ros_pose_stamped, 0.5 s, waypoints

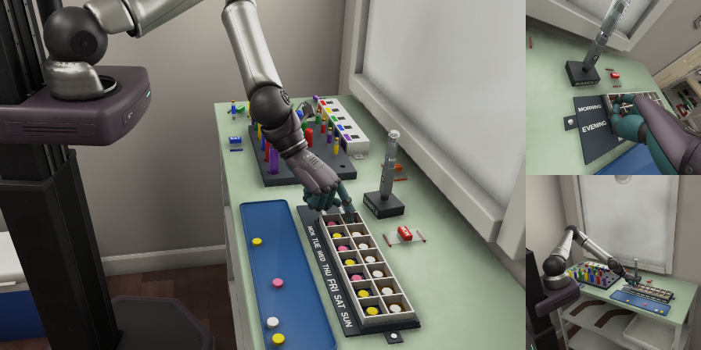R 544 -94 25, 0 0 -100, 85 -53 0, 0, tips 32 78 95, 28 110 121, 5 40 64, -10 38 59, -22 37 54. Base. Camera 494 -868 571, -7 86 -51, 100 8 -1
pose: {position: {x: 0.5444, y: -0.0939, z: 0.0250}, orientation: {x: -0.874, y: -0.485, z: -0.001, w: 0.001}}
gripper: {position: 0.0000}
thumb: {thumb_x: 0.0325, thumb_y: 0.0779, thumb_z: 0.0947}
index: {index_x: 0.0284, index_y: 0.1104, index_z: 0.1211}
middle: {middle_x: 0.0055, middle_y: 0.0403, middle_z: 0.0641}
ring: {ring_x: -0.0096, ring_y: 0.0376, ring_z: 0.0587}
little: {little_x: -0.0218, little_y: 0.0373, little_z: 0.0542}
base: {forward: 0.0000, left: 0.0000, turn_left: 0.000}

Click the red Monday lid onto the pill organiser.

pose: {position: {x: 0.5460, y: -0.0954, z: 0.0370}, orientation: {x: -0.874, y: -0.485, z: 0.000, w: 0.002}}
thumb: {thumb_x: 0.0324, thumb_y: 0.0780, thumb_z: 0.0948}
index: {index_x: 0.0294, index_y: 0.1098, index_z: 0.1212}
middle: {middle_x: 0.0055, middle_y: 0.0399, middle_z: 0.0645}
ring: {ring_x: -0.0096, ring_y: 0.0377, ring_z: 0.0591}
little: {little_x: -0.0216, little_y: 0.0373, little_z: 0.0542}
